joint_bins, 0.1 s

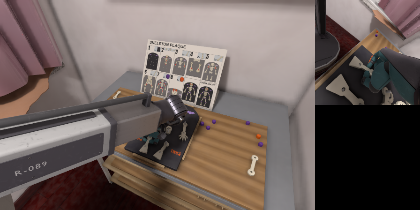R joints 4 71 123 30 -91 -122, 552 48 788, -3 -5 -100, -41 91 -3, 0, tips 18 35 104, 19 60 104, 7 33 76, -9 29 69, -17 31 61. Torso joints 691. Base. Camera 296 -323 1382, 49 57 -66, 72 -69 -6

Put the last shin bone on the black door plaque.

128 128 128 128 128 128 7 128 125 128 128 130 128 128 128 130 128 128 129 128 128 128 128 128 128 128
